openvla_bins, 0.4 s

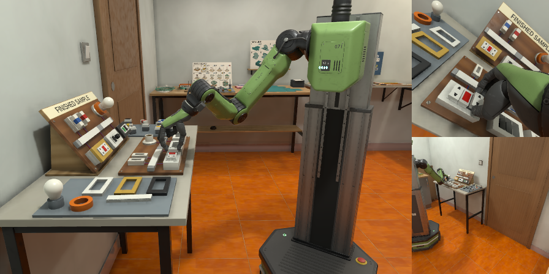R -117 34 1053, -1 95 30, -100 -2 2, 26, tips 16 26 124, 24 67 125, 6 68 125, -10 43 55. Base. Camera 1200, -1 -96 -28

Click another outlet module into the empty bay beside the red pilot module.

128 137 130 128 128 128 30 128 128 128 128 128 128 128 128 128 128 128 128 128 128 128
